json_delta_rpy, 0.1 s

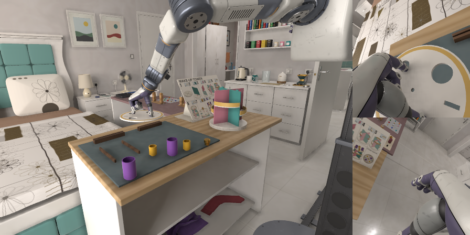R 370 -390 542, 0 0 -100, 100 0 0, 96, tips 15 -12 123, 21 106 124, 4 106 125, -13 107 122, -28 104 102. L 499 571 157, 0 0 -100, -86 -51 0, 60, tips 15 4 124, 15 -97 126, 6 -45 63, -10 -43 56, -22 -42 51. Base. Camera -324 876 403, 82 -49 -29, -51 -86 -3

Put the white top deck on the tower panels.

{"left": {"position": {"x": 0.1, "y": -23.9, "z": 8.1}, "rotation": {"roll": 0.1, "pitch": 0.0, "yaw": -3.7}, "grip": 0.47}}
